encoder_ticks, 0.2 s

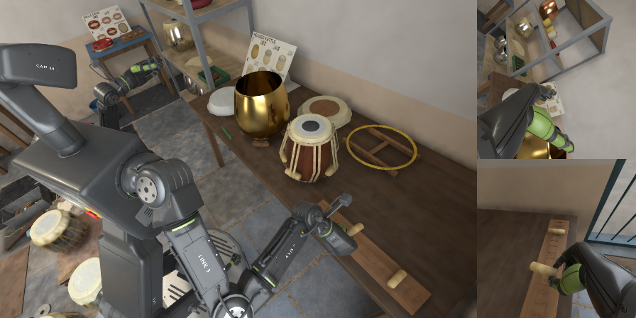R joints -38 33 42 112 14 -77 128, 229 -632 85, 59 -17 -79, -59 -76 -28, 6, tips 15 33 124, 16 62 125, 7 44 66, -10 41 58, -21 41 52. L joints 29 28 -8 140 18 -71 126, 490 159 491, 65 -75 11, -76 -63 17, 96, tips 15 12 123, 21 -106 124, 4 -106 125, -13 -107 122, -28 -104 102. Torso joints 421. Base. Camera -114 -544 821, 54 40 -74, 41 -89 -17
1619,2425,2524,3326,2212,1167,3508,6,15,33,124,16,62,125,7,44,66,-10,41,58,-21,41,52,2381,2366,1952,3645,2257,1238,3476,96,15,12,123,21,-106,124,4,-106,125,-13,-107,122,-28,-104,102,421,0,0,2048

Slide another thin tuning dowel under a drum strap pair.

1666,2377,2533,3398,2284,1109,3565,0,18,52,117,19,43,118,7,44,63,-10,42,57,-21,41,51,2379,2366,1952,3645,2257,1239,3476,96,15,12,123,21,-106,124,4,-106,125,-13,-107,122,-28,-104,102,421,0,0,2048
